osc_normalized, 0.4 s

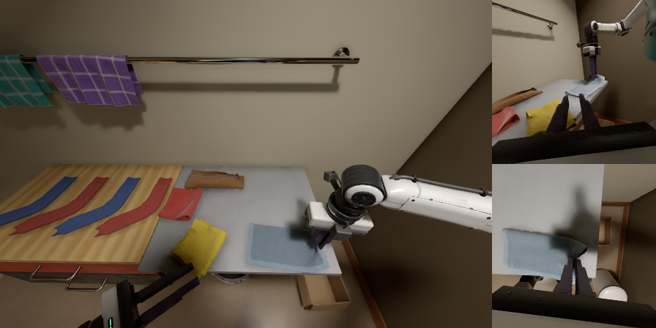R 355 -207 812, 0 3 -100, -13 -99 -3, 7. L 268 134 836, 58 -81 -11, -81 -58 0, 26. Base. Head 0 42. Camera 154 0 1304, 74 0 -67, 0 -100 0

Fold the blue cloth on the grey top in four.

[0.035, 0.135, 0.152, -0.109, 0.013, 0.000, 0.91, 0.000, 0.000, 0.000, 0.000, 0.000, 0.000, 0.59, 0.000, 0.000, 0.000, 0.000, 0.000]
